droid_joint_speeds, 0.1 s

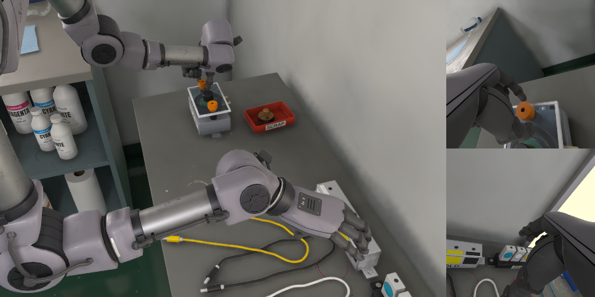R joints -7 3 105 159 50 -141, 494 -219 184, 30 -2 -95, 84 -47 27, 96, tips 15 -12 123, 26 105 124, 5 106 125, -16 106 122, -40 102 103. L joints 15 11 58 -22 -89 117, 410 481 99, 0 0 -100, 46 -89 0, 22, tips 15 -21 124, 23 -72 125, 5 -43 74, -11 -40 66, -27 -38 59. Torso joints 761. Base. Camera 207 -662 838, 16 73 -66, 97 -26 -5

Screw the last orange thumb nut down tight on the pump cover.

[0.02, -0.01, -0.01, 0.00, 0.00, 0.00, 0.00, 0.000, 0.000, 0.000, 0.000, 0.000, 0.000, 0.000, 0.000, 0.000, 0.000, 0.000, 0.000, 0.000, 0.000, 0.000, 0.05, -0.01, -0.07, -0.01, -0.01, 0.02, 0.77, 0.000, 0.000, 0.000, 0.000, 0.000, 0.000, 0.000, 0.000, 0.000, 0.000, 0.000, 0.000, 0.000, 0.000, 0.000, 0.000, 0.000, 0.000, 0.00]
